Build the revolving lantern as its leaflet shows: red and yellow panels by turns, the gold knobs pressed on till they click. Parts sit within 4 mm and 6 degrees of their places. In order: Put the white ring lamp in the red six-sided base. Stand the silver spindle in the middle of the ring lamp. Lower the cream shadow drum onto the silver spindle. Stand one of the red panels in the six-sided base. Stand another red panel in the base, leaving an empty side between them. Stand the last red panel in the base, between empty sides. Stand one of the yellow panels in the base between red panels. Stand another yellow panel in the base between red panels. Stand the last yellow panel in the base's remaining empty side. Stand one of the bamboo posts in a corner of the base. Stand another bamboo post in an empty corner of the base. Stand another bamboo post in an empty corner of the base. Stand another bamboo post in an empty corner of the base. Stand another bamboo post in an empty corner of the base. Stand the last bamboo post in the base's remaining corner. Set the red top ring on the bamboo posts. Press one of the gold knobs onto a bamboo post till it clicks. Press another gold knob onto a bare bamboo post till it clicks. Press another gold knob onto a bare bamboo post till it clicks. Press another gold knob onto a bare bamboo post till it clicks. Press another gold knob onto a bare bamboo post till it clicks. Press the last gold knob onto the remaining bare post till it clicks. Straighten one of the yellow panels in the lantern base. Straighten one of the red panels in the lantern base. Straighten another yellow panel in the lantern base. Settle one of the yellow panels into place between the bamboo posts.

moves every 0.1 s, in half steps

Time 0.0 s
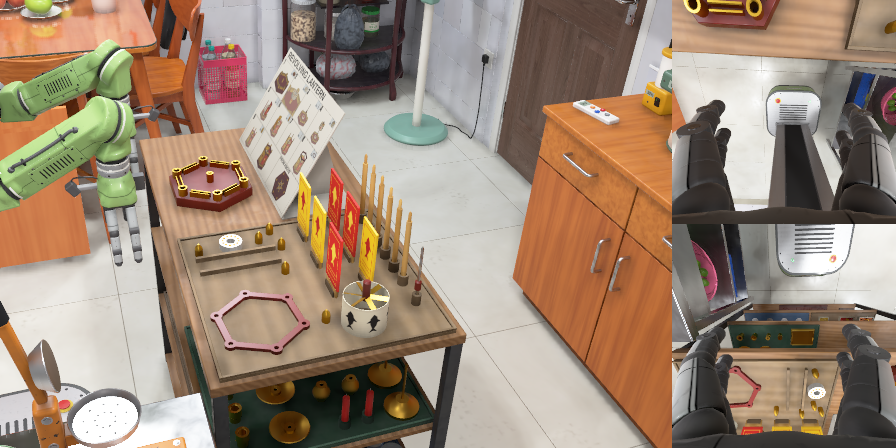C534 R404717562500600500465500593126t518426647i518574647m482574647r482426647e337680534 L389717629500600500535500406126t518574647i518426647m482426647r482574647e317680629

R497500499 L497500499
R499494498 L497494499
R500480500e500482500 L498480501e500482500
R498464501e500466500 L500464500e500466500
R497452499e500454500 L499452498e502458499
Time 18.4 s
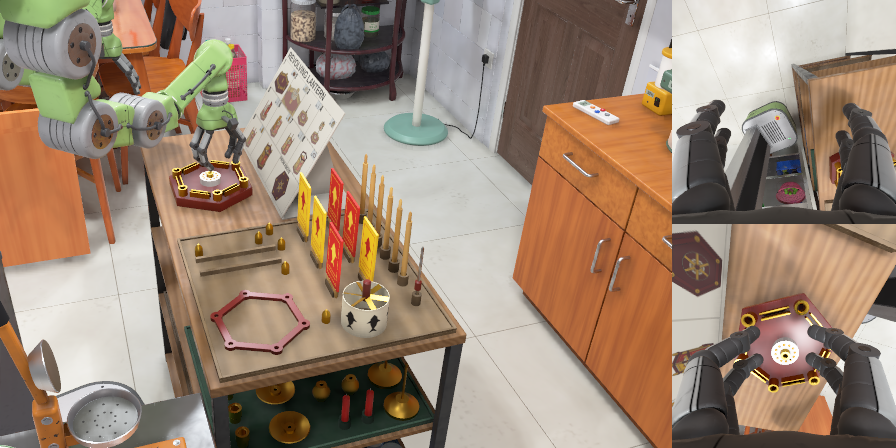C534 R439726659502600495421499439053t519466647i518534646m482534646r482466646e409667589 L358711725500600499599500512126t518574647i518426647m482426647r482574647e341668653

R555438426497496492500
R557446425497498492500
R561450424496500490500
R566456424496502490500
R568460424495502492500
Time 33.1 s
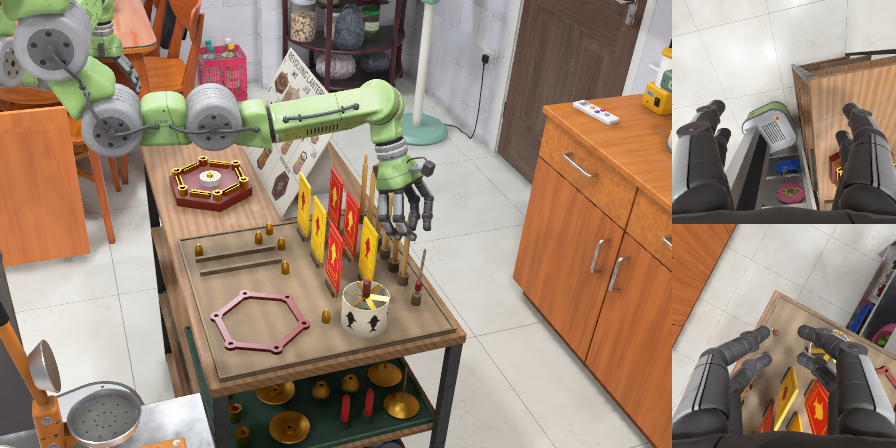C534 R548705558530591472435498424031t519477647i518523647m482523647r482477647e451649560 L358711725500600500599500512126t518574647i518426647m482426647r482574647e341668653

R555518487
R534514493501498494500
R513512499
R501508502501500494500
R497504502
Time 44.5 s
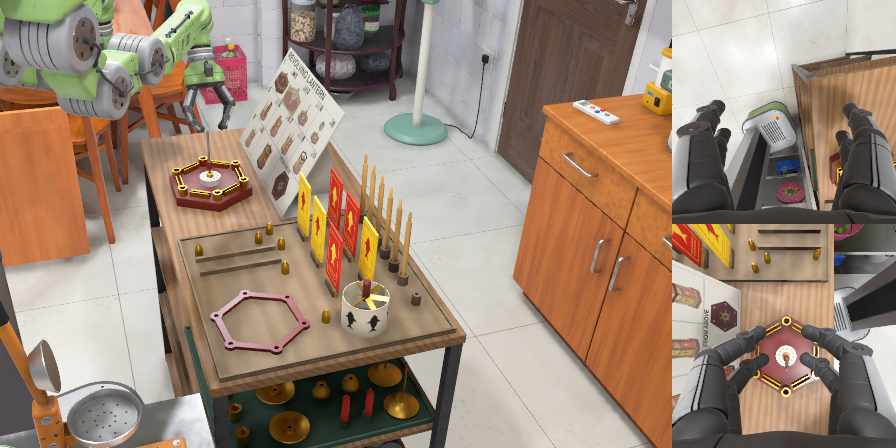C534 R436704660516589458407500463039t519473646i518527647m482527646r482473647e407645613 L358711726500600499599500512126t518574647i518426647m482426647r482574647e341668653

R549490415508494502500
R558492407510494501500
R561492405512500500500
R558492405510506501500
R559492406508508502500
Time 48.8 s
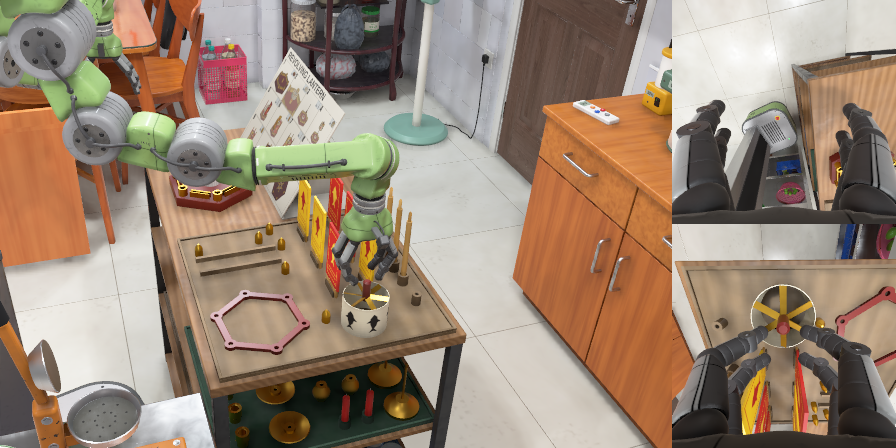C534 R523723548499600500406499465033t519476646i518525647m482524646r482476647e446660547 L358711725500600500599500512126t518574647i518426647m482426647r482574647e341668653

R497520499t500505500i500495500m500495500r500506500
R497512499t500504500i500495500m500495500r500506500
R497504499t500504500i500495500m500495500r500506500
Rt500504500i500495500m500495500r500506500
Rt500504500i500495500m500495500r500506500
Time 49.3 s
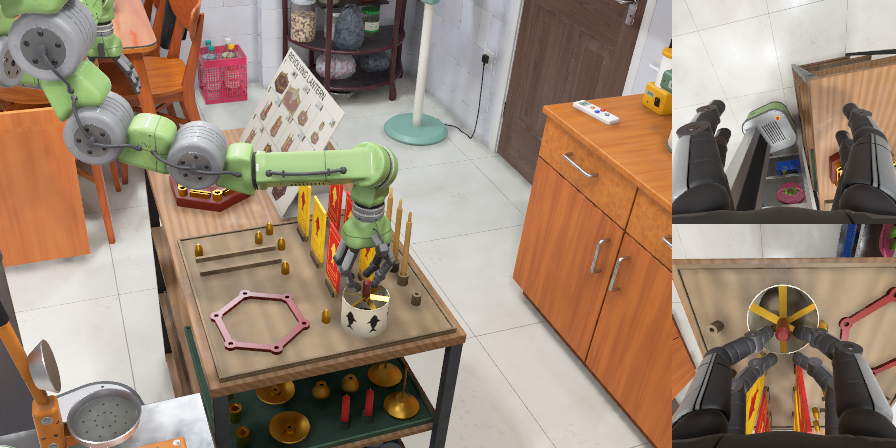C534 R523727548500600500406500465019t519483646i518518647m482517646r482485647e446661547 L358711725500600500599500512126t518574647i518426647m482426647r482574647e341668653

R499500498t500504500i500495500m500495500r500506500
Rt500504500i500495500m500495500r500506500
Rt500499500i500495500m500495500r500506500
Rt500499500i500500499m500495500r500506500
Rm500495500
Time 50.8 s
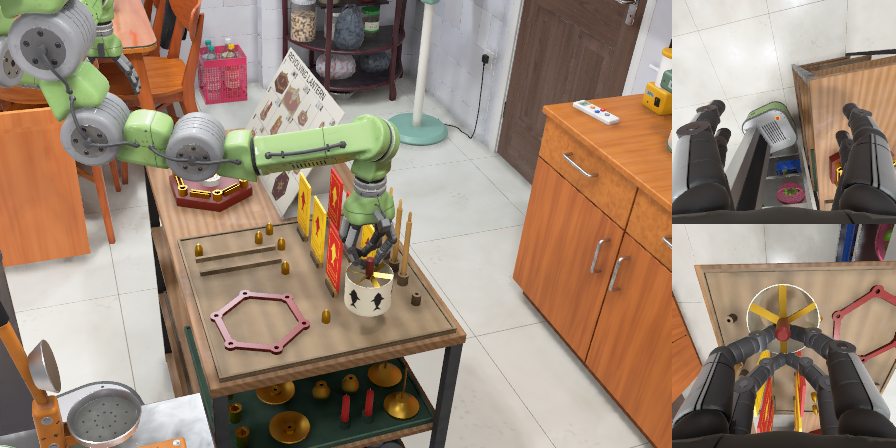C534 R523714548501600500406501466010t519487646i518512646m482507646r482497647e445657547 L358711725500600500599500512126t518574647i518426647m482426647r482574647e341668653

R504396518501506502500t500516493i500478490m500477488r500523487
R504396528499508503500i500478489
R499400540499510503500
R491412557499510503500
R484424573499508503500
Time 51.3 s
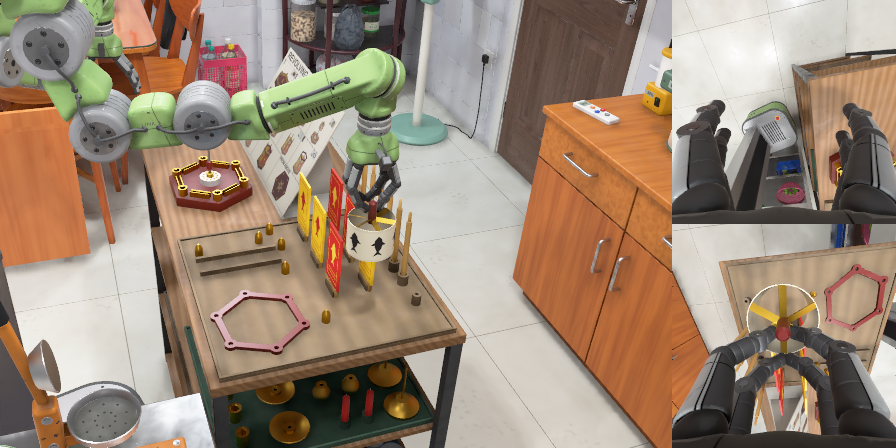C534 R524688558501600500404501473009t519487646i518512646m482507646r482497646e448644551 L358711725500600500599500512126t518574647i518426647m482426647r482574647e341668653

R478440586501506502500
R471456593501504502500
R463470596
R462478597499498503500
R456486596501496502500
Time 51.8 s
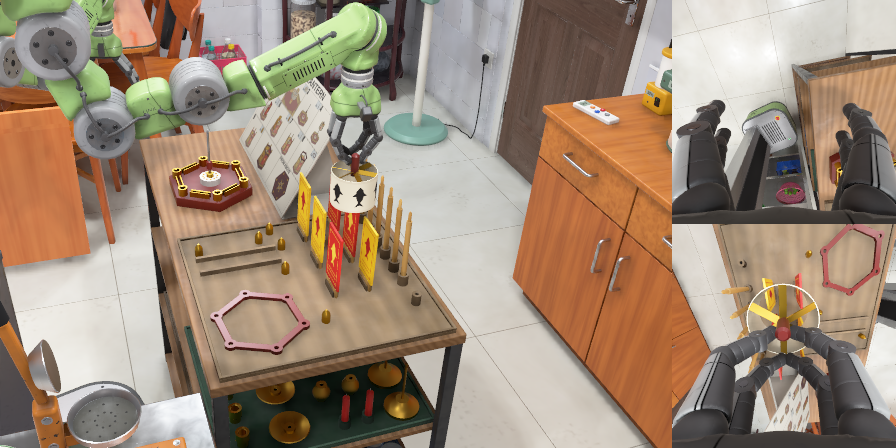C534 R515677586499600499403499475009t519487646i518512646m482507646r482497646e445638562 L358711725500600500599500512126t518574647i518426647m482426647r482574647e341668653

R452492593501494502500
R447494592502496499500
R444494592
R440492589503498498500
R441490586503500498500
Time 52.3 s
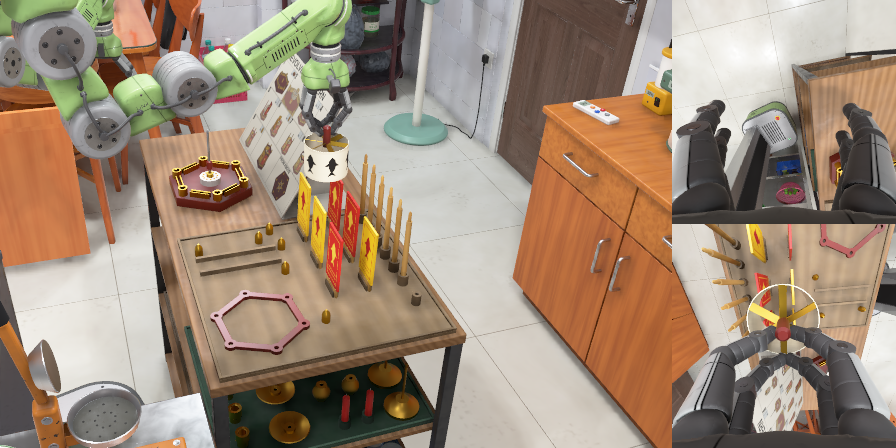C534 R501675608501600500404501473009t519487646i518512646m482507646r482497646e437639572 L358711725500600500599500512126t518574647i518426647m482426647r482574647e341668653

R437492584502502499500
R432490580500504500500
R427494576
R425496573500502504500
R421500570
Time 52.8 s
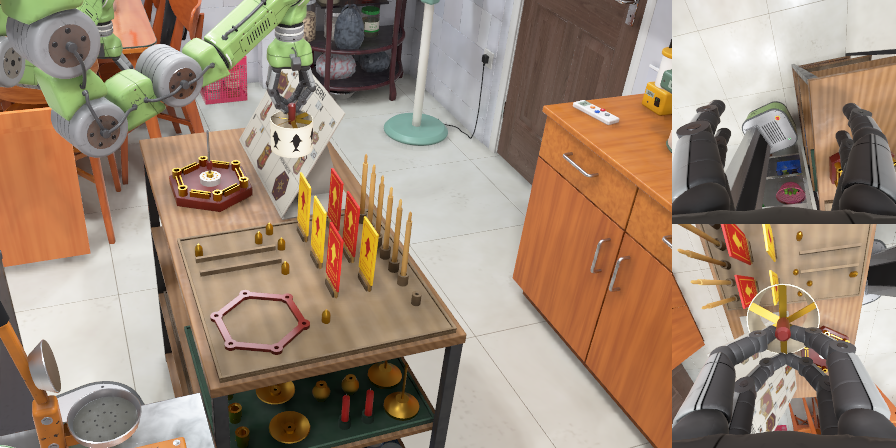C534 R480674632501600500403501475009t519487646i518512646m482507646r482497646e429639581 L358711725500600500599500512126t518574647i518426647m482426647r482574647e341668653

R420502569501502502500
R418504565500508500500
R417508564499512503500
R417510564501512502500
R418510565501510502500
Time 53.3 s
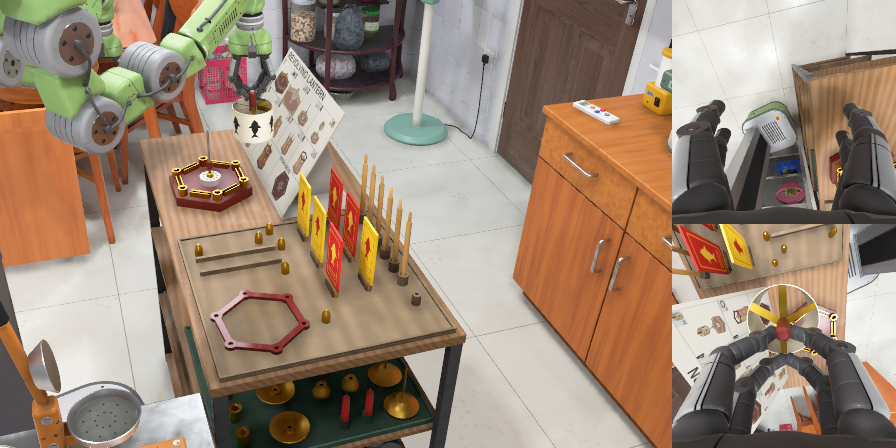C534 R460675649500600499402500482009t519487646i518512646m482507646r482497646e420641589 L358711725500600500599500512126t518574647i518426647m482426647r482574647e341668653

R420510569501506502500
R423510569501504502500
R424514566502504499500
R425520561502504499500
R434522548503506501500
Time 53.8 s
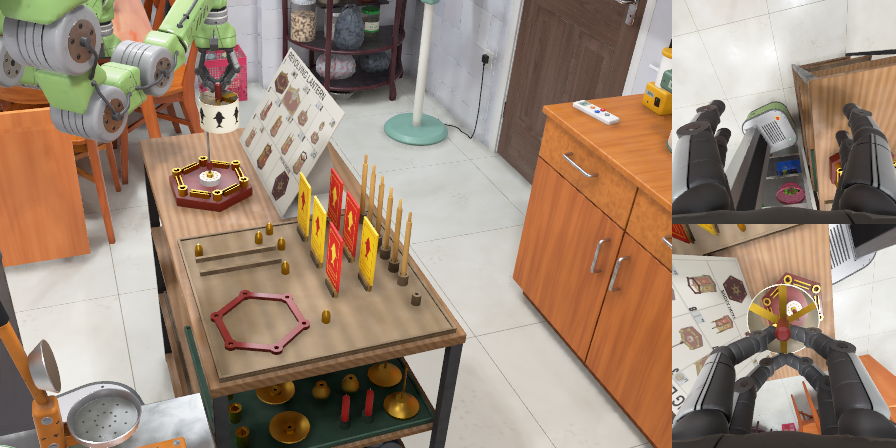C534 R437680669500600499401500488009t519487646i518512646m482507646r482497646e412644601 L358711726500600500599500512126t518574647i518426647m482426647r482574647e341668653

R446524534503506501500
R466532517503504501500
R486540504
R496546498
R500548496
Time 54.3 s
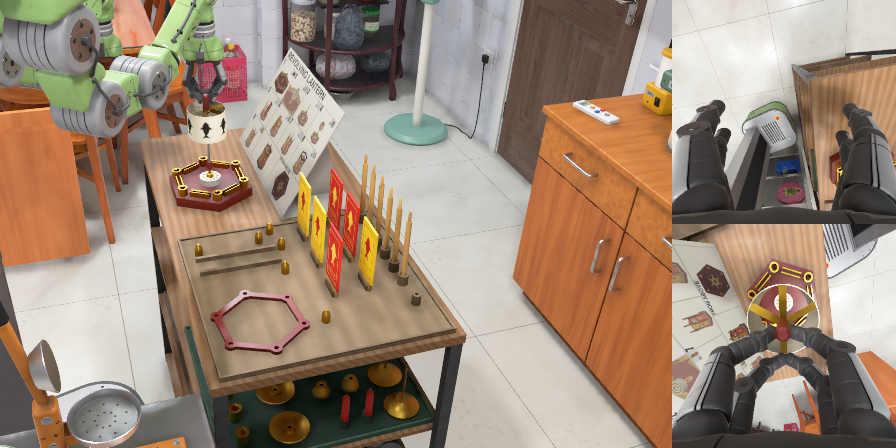C534 R431691673500600500400500490009t519487646i518512646m482507646r482497646e409653604 L358711725500600500599500512126t518574647i518426647m482426647r482574647e341668653

R500546496
R499540498
R499526498
R500514496
R500506496
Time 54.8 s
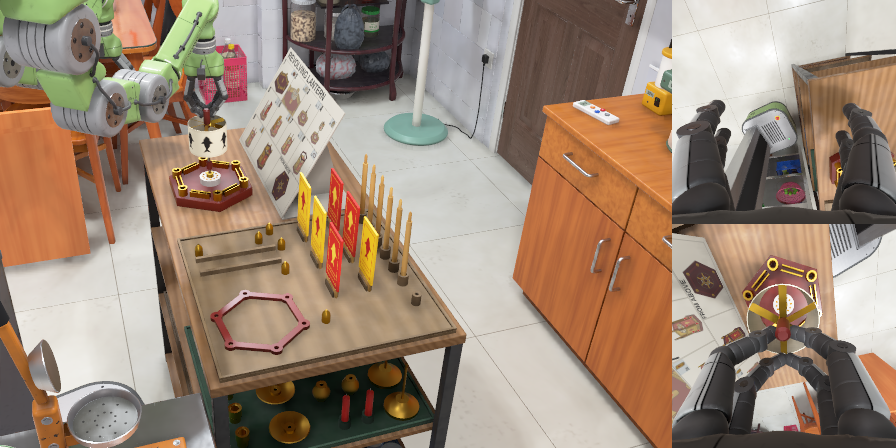C534 R431699673500600500400500490009t519487646i518512646m482507646r482497646e409660603 L358711726500600499599500512126t518574647i518426647m482426647r482574647e341668653

R500504496
hold
hold
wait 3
R501498494
hold
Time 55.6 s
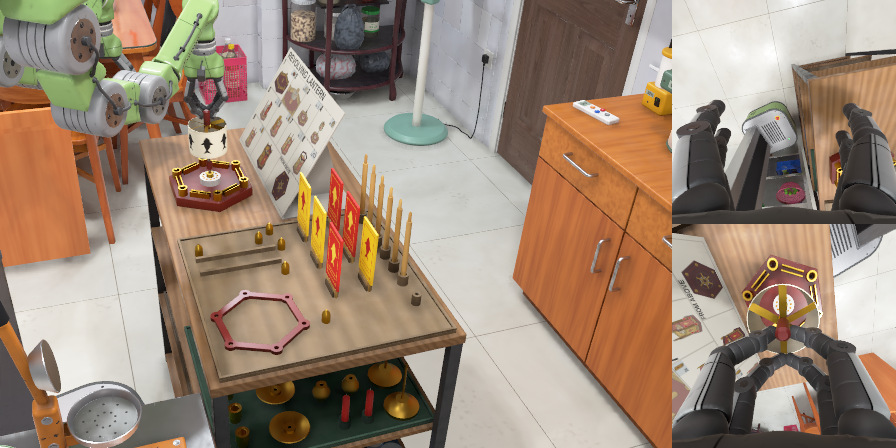C534 R431700673500600500400500490009t519487646i518512646m482507646r482497646e409660602 L358711725500600500599500512126t518574647i518426647m482426647r482574647e341668653

hold
hold
R498502497t500513494i500480491m500480490r500521489
R497508499t500512495i500482492m500482491r500519490
R497512499t500511496i500484493m500483492r500517491
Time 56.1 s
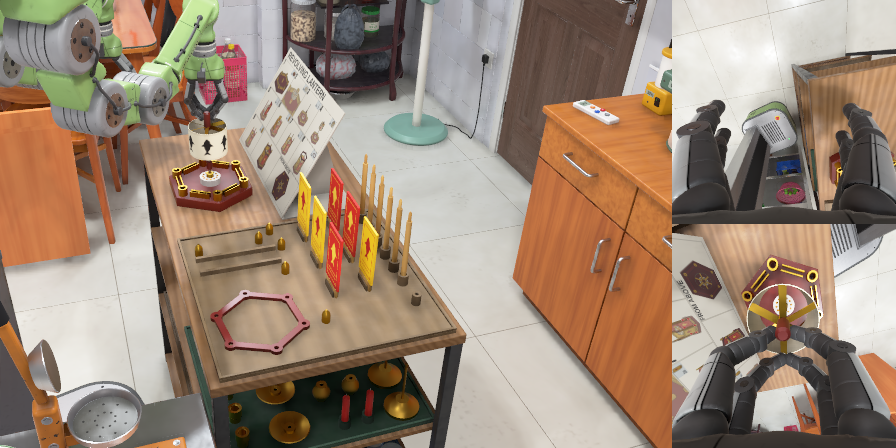C534 R431701673500600500400500490010t519487646i518512646m482507646r482497647e408661602 L358711725500600500599500512126t518574647i518426647m482426647r482574647e341668653

R497512499i500485493m500484492
R498514497t500510496i500485494m500485493r500516492
R500516496i500486494r500515492
R500516496m500486493
R501514497t500509496i500487494
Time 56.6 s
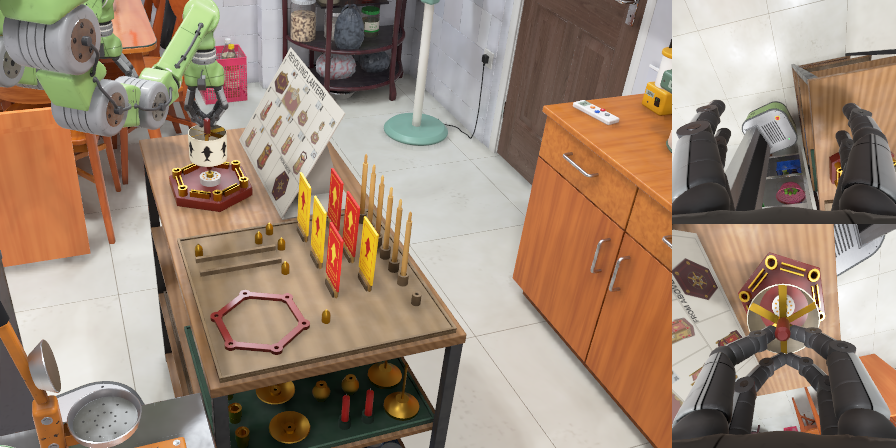C534 R431706673500600500400500490010t519487647i518512646m482507646r482497647e408663602 L358711725500600500599500512126t518574647i518426647m482426647r482574647e341668653

R501510497
R501508497
R501504497
R500502496
hold
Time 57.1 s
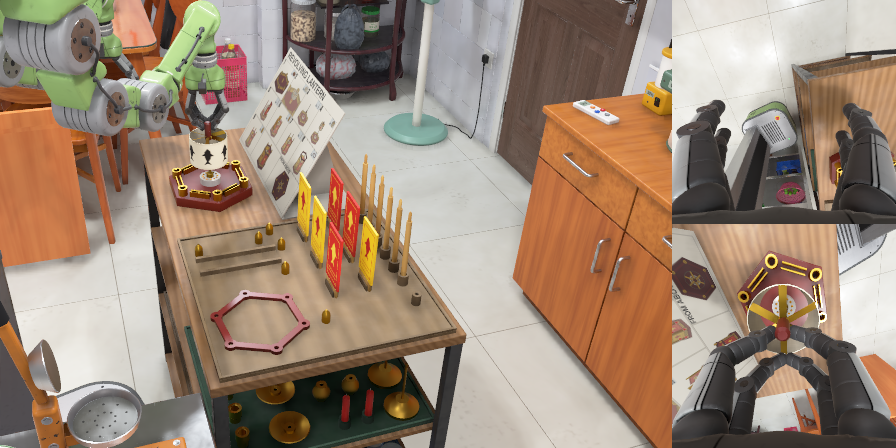C534 R431708673500600500400500490010t519486646i518512646m482508646r482497647e408664602 L358711725500600500599500512126t518574647i518426647m482426647r482574647e341668653

hold
hold
Rt500505498i500494498m500493497r500507497
Rt500499500i500499500m500499500r500501500
Ri500501500m500501500r500499500
Rt500498500i500501500m500501500r500499500
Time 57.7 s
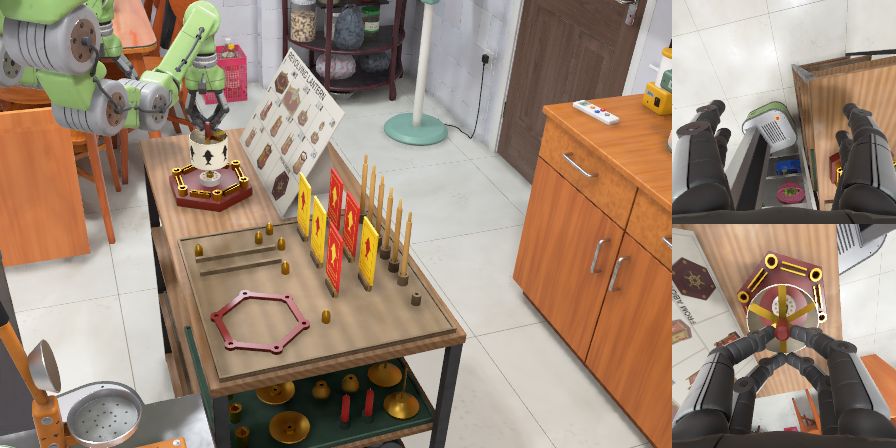C534 R431708673500600500400500490013t519485647i518514647m482509647r482495647e408664601 L358711725500600500599500512126t518574647i518426647m482426647r482574647e341668653

Ri500502499m500502499r500498499
Rt500498500i500503500m500502500r500497500
Rt500492500i500508500m500511500r500488500
Rt500489500i500511500m500514500r500481500
Rt500492500i500508500m500512500
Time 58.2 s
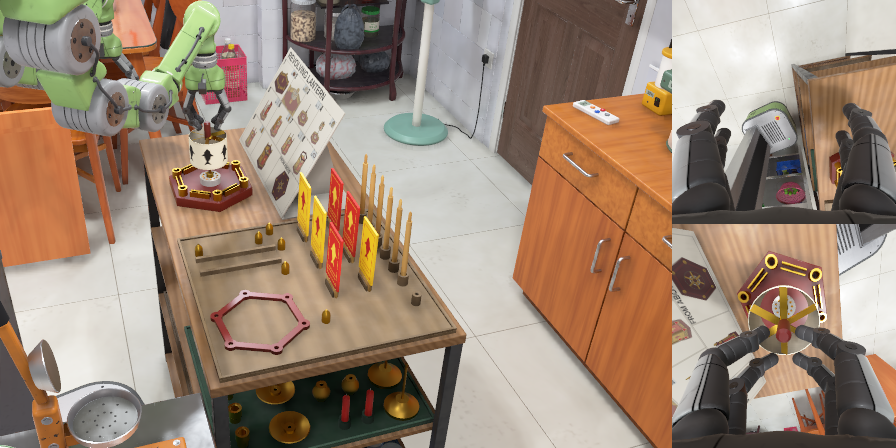C534 R431708673500600500400500490032t519475647i518522646m482520647r482482647e408664601 L358711725500600500599500512126t518574647i518426647m482426647r482574647e341668653

Rt500498500m500507500
hold
hold
hold
hold
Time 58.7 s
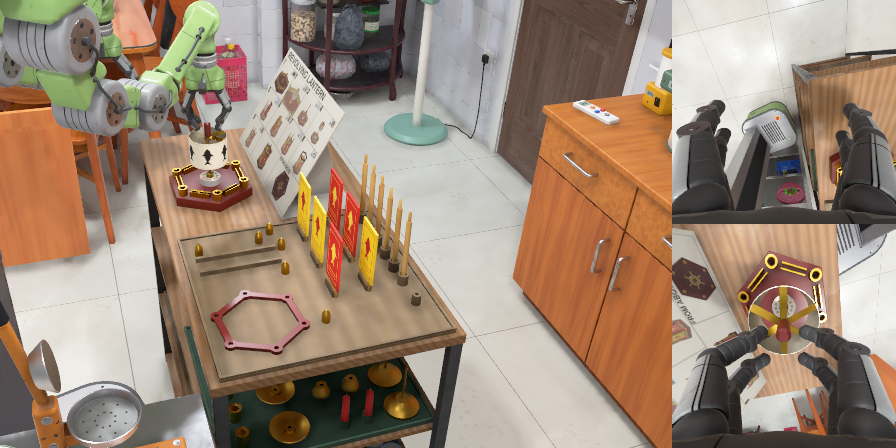C534 R431708673500600500400500490034t519475647i518525646m482525647r482475647e408664601 L358711725500600500599500512126t518574647i518426647m482426647r482574647e341668653

hold
hold
R499488498
R499474498
R504466488
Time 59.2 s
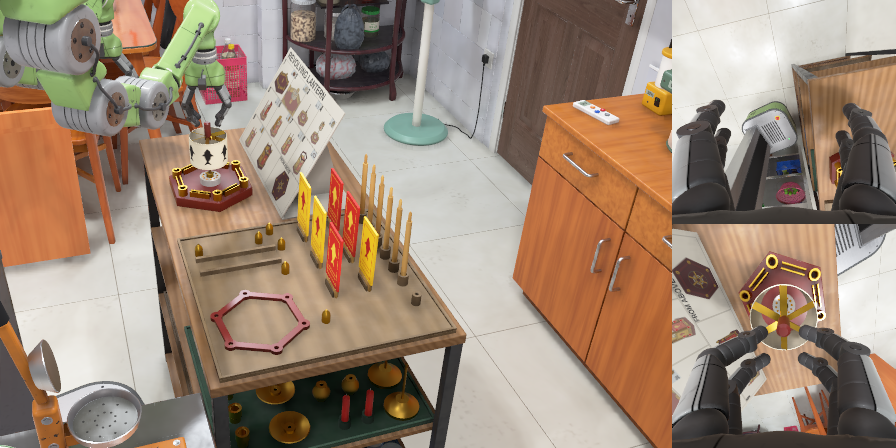C534 R431704673500600500400500490034t519475647i518525646m482525647r482475647e408663602 L358711725500600499599500512126t518574647i518426647m482426647r482574647e341668653

R512464474497496499500
R525462456497492499500
R537458439497492499500
R551466426497492499500
R561482424499488498500
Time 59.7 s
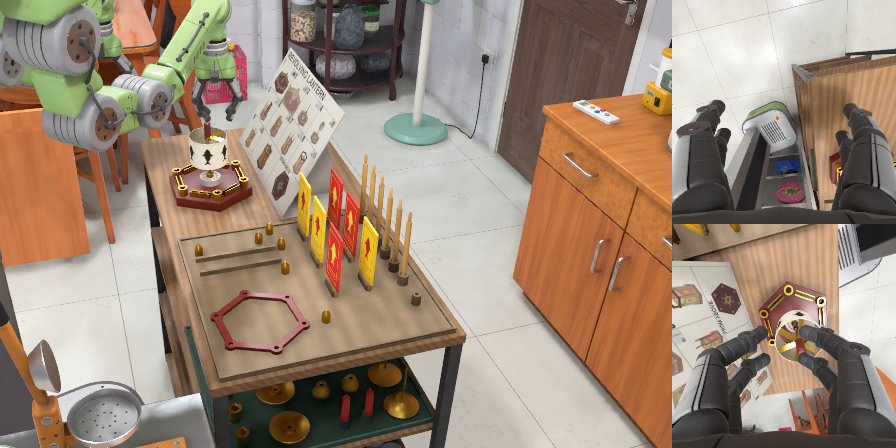C534 R441695659501600499401501483034t519475647i518525646m482525647r482475647e411659594 L358711725500600499599500512126t518574647i518426647m482426647r482574647e341668653

R568496427502488496500
R576504429506492494500
R581504433503496493500
R584504438
R585500440494500499500
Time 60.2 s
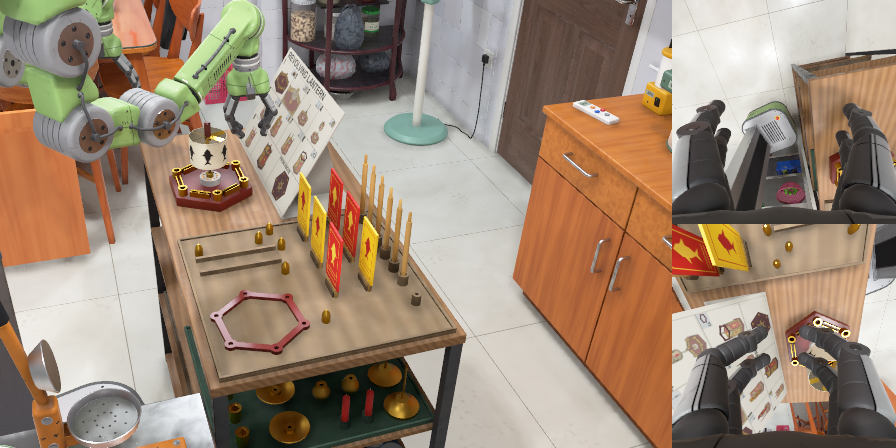C534 R460696644504600502403505478034t519475647i518525646m482525647r482475647e416662583 L358711725500600499599500512126t518574647i518426647m482426647r482574647e341668653

R586498437489500502500
R580494431491500501500
R570494423494500499500
R566496421499498494500
R571504425501494490500
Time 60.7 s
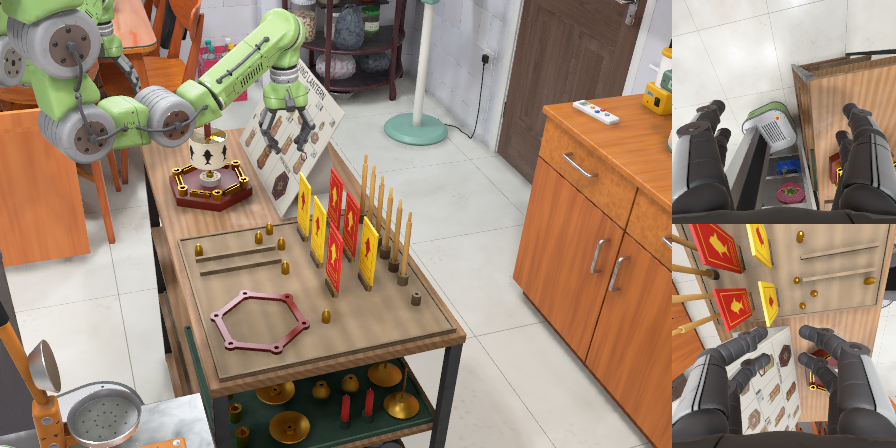C534 R484695624506600497403505477034t519475647i518525646m482525647r482475647e425658578 L358711725500600499599500512126t518574647i518426647m482426647r482574647e341668653

R575514432499490491500
R579522437497490495500
R578530440496492500500
R578532440493496504500
R574530442492498505500
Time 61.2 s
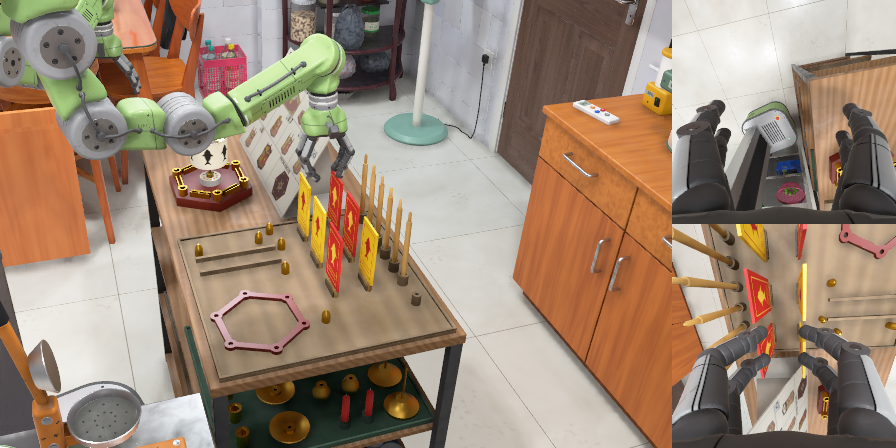C534 R505703607505600494405503470034t519475647i518525646m482525647r482475647e435660573 L358711725500600500599500512126t518574647i518426647m482426647r482574647e341668653

R569524448493498504500
R556518458497498502500
R542514469497496499500
R524512482
R509510492
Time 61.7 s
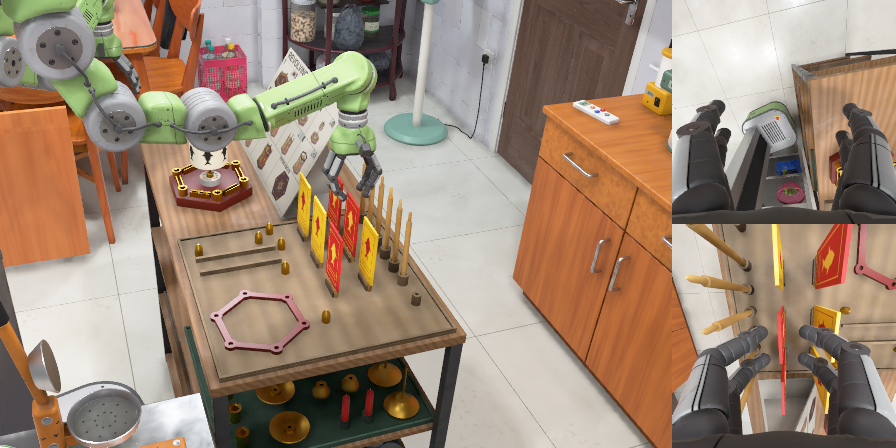C534 R517707599503599490405500468034t519475647i518525646m482525647r482475647e446656572 L358711725500600500599500512126t518574647i518426647m482426647r482574647e341668653

R500506500
R498504501500500500500
Re497462499
hold
Re494464499
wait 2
Re496464498
Re496464498
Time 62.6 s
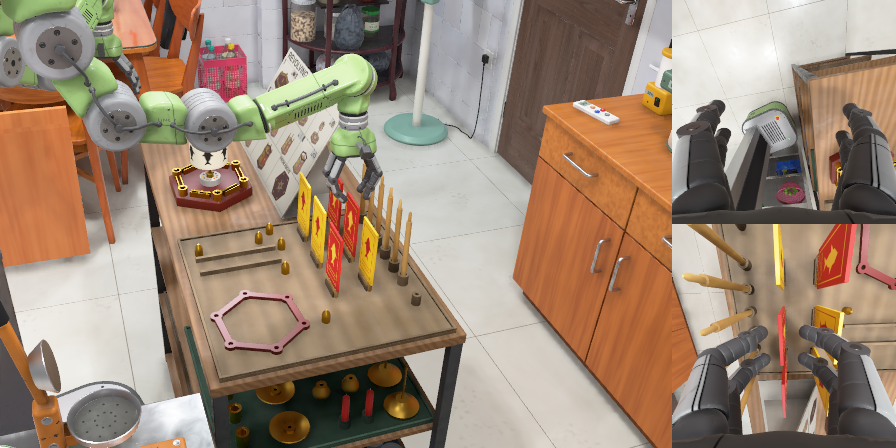C534 R518709599503599490405500468034t519475647i518525646m482525647r482475647e446657572 L358711725500600500599500512126t518574647i518426647m482426647r482574647e341668653

R497500499
Re494462499
Re494462499
Re496464498
Re496464498
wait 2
R500510500t500503500i500498500m500497500r500503500
R503522501t500506500i500496500m500495500r500506500
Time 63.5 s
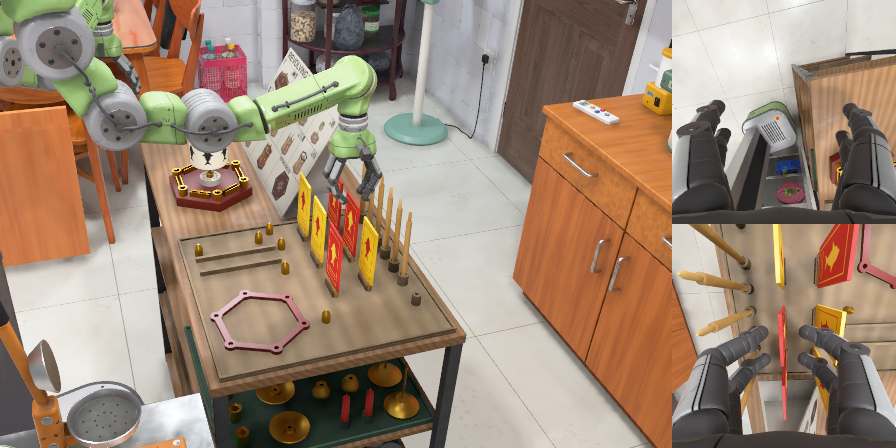C534 R518711599503599490405500468032t519476647i518524646m482524647r482476647e446657573 L358711725500600500599500512126t518574647i518426647m482426647r482574647e341668653

R503526501500498500500i500496500m500495500
R502522499t500506500i500496500m500495500r500506500
R499512498t500505500i500496500m500495500r500506500
R498504497t500505500i500496500m500495500r500506500
Rt500505500i500496501m500495500r500506500
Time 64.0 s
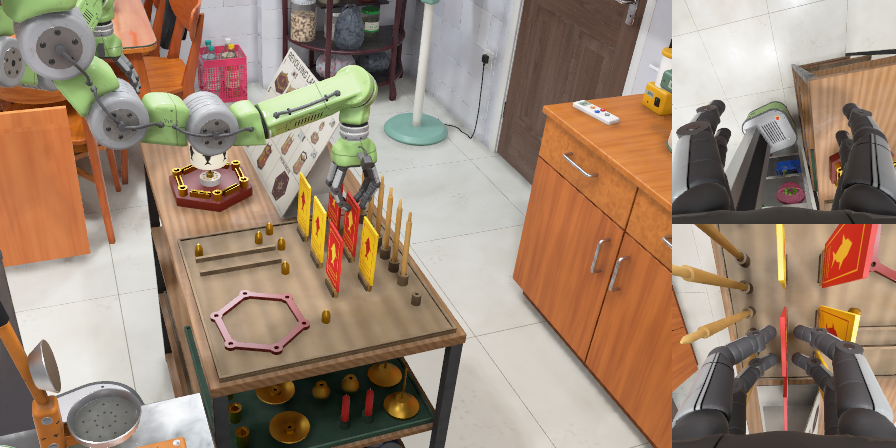C534 R518715599503599490406500467017t519485647i518518646m482516647r482485647e446658573 L358711725500600500599500512126t518574647i518426647m482426647r482574647e341668653

Rt500505500i500496501m500494500r500506500
Rt500505500i500495500m500494500r500506500
Rt500505500i500494500m500494500r500506500
Rt500505500i500494500m500494500r500506500
Rt500505500i500494500m500499500r500502500
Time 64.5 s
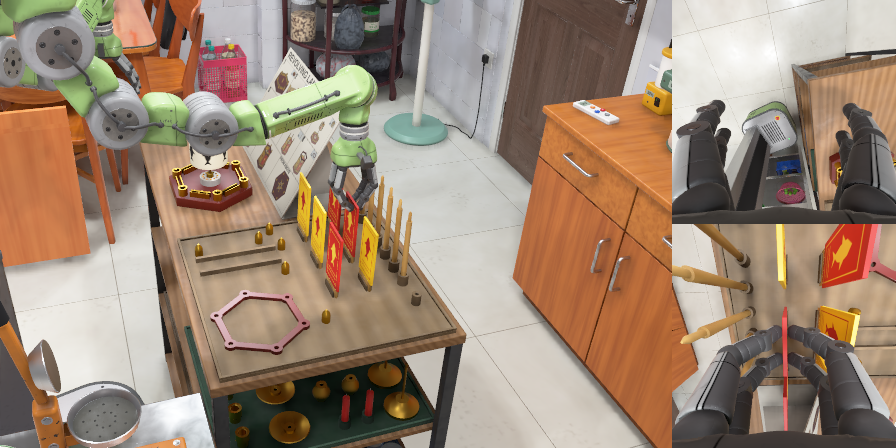C534 R518715599503599490406500467004t519492647i518512647m482510648r482492647e446659573 L358711725500600500599500512126t518574647i518426647m482426647r482574647e341668653

R497500499t500500499i500494499m500499499r500501499
Rt500503498i500495498m500493497r500506497
Rt500507496i500491495m500488495r500512495
Rt500511495i500487494m500484493r500516493
Ri500487494
R499496498
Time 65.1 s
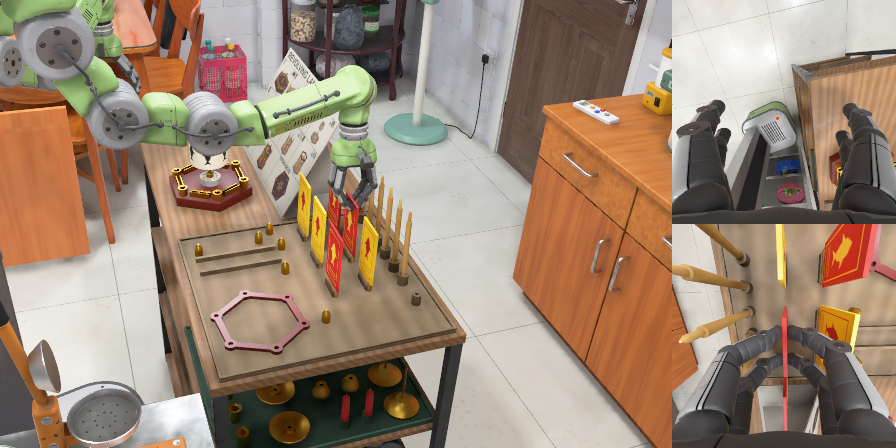C534 R518715600503599490406500467000t519493646i518509647m482509647r482493647e446659573 L358711725500600500599500512126t518574647i518426647m482426647r482574647e341668653

R499482498
R496464498
R483450506500504500500
R467440516498510501500
R453430527500512500500
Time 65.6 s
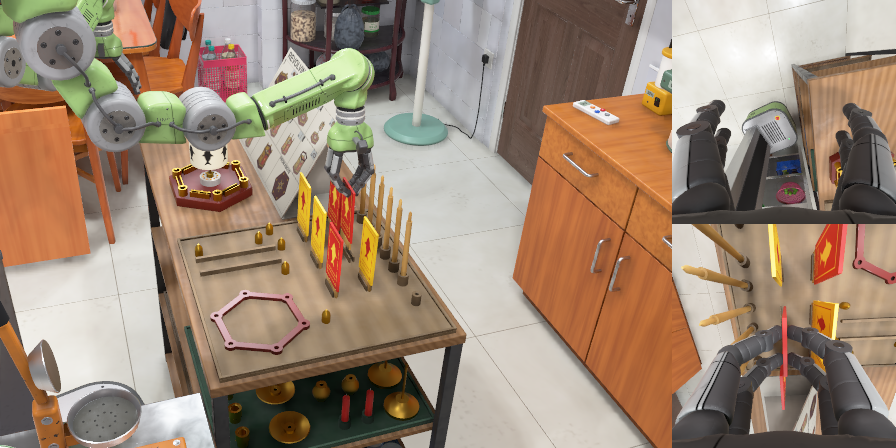C534 R516707601503599490405500469000t519493646i518509647m482509647r482493647e444656573 L358711725500600500599500512126t518574647i518426647m482426647r482574647e341668653

R444424539502514496500
R441422549505514492500
R442424555506514491500
R445426560510514489500
R446430564510514489500
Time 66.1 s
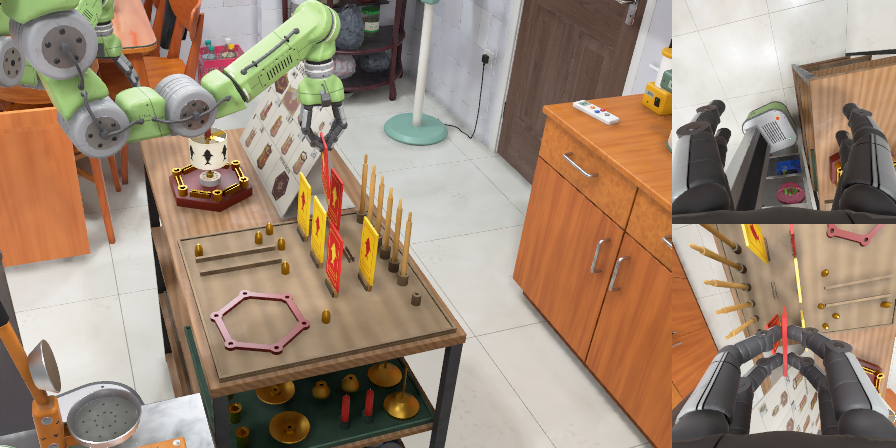C534 R502687613509599494402508481000t519493646i518509647m482509647r482493647e435651577 L358711725500600500599500512126t518574647i518426647m482426647r482574647e341668653

R444436568509516492500
R439442569511516495500
R435448566511520498500
R430454565510522501500
R426460567511524503500
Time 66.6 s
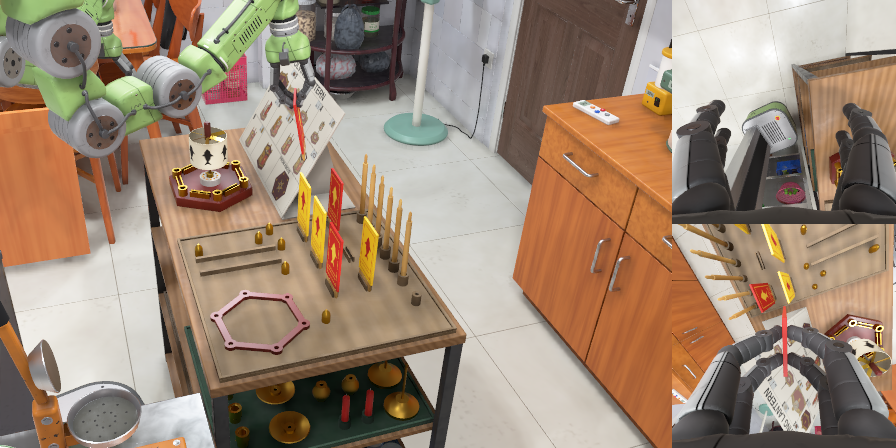C534 R484670634516599502401516501000t519493646i518509647m482509647r482493647e427645583 L358711725500600500599500512126t518574647i518426647m482426647r482574647e341668653

R425470568510524505500
R424480571509522506500
R424488571507522507500
R424492571507520507500
R422494572507518507500
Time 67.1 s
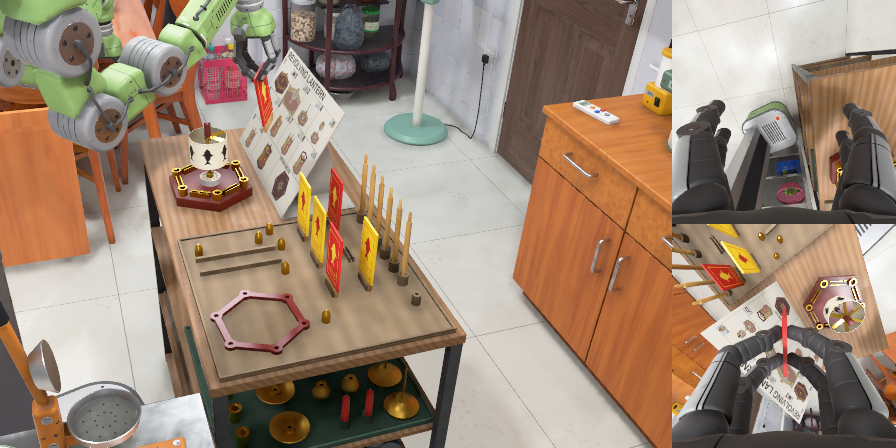C534 R463665654511599506403510523000t519493646i518509647m482509647r482493647e419639592 L358711725500600500599500512126t518574647i518426647m482426647r482574647e341668653

R422498572505518508500
R425500573505520508500
R424508571505520508500
R422516568505520508500
R422528560503520508500
